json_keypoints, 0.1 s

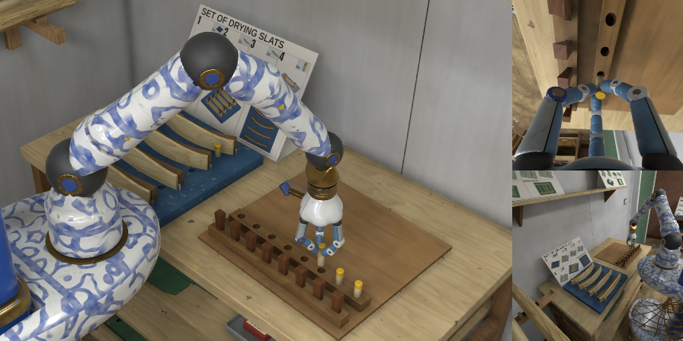R 433 -289 106, 2 -2 -100, 91 -40 3, 11, tips 0 -11 144, 14 5 146, -14 5 145. Base. Camera -571 -1032 1240, 59 54 -60, 69 -73 2
{"arm": {"points": [430.2, -287.2, 225.9, 419.0, -283.1, 105.5, 447.3, -295.6, 106.4], "thumb": [0.0, -10.8, 144.0], "index": [13.8, 5.4, 145.6], "middle": [-13.9, 5.2, 145.4]}, "base": [0.0, 0.0, 0.000]}

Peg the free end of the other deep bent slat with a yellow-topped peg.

{"arm": {"points": [432.1, -262.8, 261.4, 426.5, -260.4, 141.1, 445.1, -267.7, 141.8], "thumb": [0.0, -11.3, 144.4], "index": [8.0, 4.6, 143.2], "middle": [-8.2, 4.5, 143.0]}, "base": [-0.1, -0.1, 0.000]}
